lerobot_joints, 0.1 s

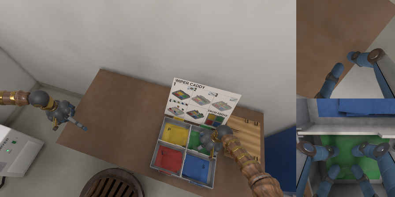R joints 70 74 -125 82 77 -54 -24, 583 -548 41, 0 0 -100, 71 71 0, 42, tips 0 -31 179, 30 0 179, 0 30 179, -31 0 179. L joints 75 79 -126 129 53 -67 49, 455 321 167, 8 -2 -100, -96 27 -9, 16, tips 0 18 179, 146 0 158, 0 -18 179, -146 0 157. Torso joints 589. Base. Camera 257 -259 1090, 45 15 -88, 31 -95 0
{"right_j1.pos": 70.1, "right_j2.pos": 74.4, "right_j3.pos": -124.7, "right_j4.pos": 81.7, "right_j5.pos": 76.9, "right_j6.pos": -54.2, "right_j7.pos": -24.4, "right_grip.pos": 21, "right_thumb_x.pos": 0.0, "right_thumb_y.pos": -31.1, "right_thumb_z.pos": 178.7, "right_index_x.pos": 30.3, "right_index_y.pos": 0.0, "right_index_z.pos": 178.9, "right_middle_x.pos": 0.3, "right_middle_y.pos": 30.1, "right_middle_z.pos": 179.0, "right_ring_x.pos": -30.6, "right_ring_y.pos": 0.0, "right_ring_z.pos": 178.7, "left_j1.pos": 75.3, "left_j2.pos": 78.9, "left_j3.pos": -126.2, "left_j4.pos": 129.0, "left_j5.pos": 52.7, "left_j6.pos": -67.5, "left_j7.pos": 48.6, "left_grip.pos": 8, "left_thumb_x.pos": 0.0, "left_thumb_y.pos": 17.7, "left_thumb_z.pos": 178.6, "left_index_x.pos": 145.8, "left_index_y.pos": -0.1, "left_index_z.pos": 157.6, "left_middle_x.pos": 0.0, "left_middle_y.pos": -18.4, "left_middle_z.pos": 178.6, "left_ring_x.pos": -146.0, "left_ring_y.pos": 0.0, "left_ring_z.pos": 157.3, "t1.pos": 589.5, "forward.pos": 0.0, "left.pos": 0.0, "turn_left.pos": 0.0}

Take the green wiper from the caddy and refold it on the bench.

{"right_j1.pos": 70.1, "right_j2.pos": 74.2, "right_j3.pos": -124.8, "right_j4.pos": 81.6, "right_j5.pos": 76.6, "right_j6.pos": -54.0, "right_j7.pos": -24.2, "right_grip.pos": 22, "right_thumb_x.pos": 0.0, "right_thumb_y.pos": -31.2, "right_thumb_z.pos": 178.7, "right_index_x.pos": 30.6, "right_index_y.pos": 0.0, "right_index_z.pos": 179.1, "right_middle_x.pos": 0.2, "right_middle_y.pos": 30.5, "right_middle_z.pos": 179.1, "right_ring_x.pos": -31.0, "right_ring_y.pos": 0.0, "right_ring_z.pos": 178.9, "left_j1.pos": 75.3, "left_j2.pos": 78.9, "left_j3.pos": -126.2, "left_j4.pos": 129.0, "left_j5.pos": 52.7, "left_j6.pos": -67.5, "left_j7.pos": 48.6, "left_grip.pos": 8, "left_thumb_x.pos": 0.0, "left_thumb_y.pos": 17.9, "left_thumb_z.pos": 179.0, "left_index_x.pos": 145.7, "left_index_y.pos": -0.1, "left_index_z.pos": 157.5, "left_middle_x.pos": -0.3, "left_middle_y.pos": -18.3, "left_middle_z.pos": 178.6, "left_ring_x.pos": -145.6, "left_ring_y.pos": 0.0, "left_ring_z.pos": 157.5, "t1.pos": 589.5, "forward.pos": 0.0, "left.pos": -0.1, "turn_left.pos": 0.0}
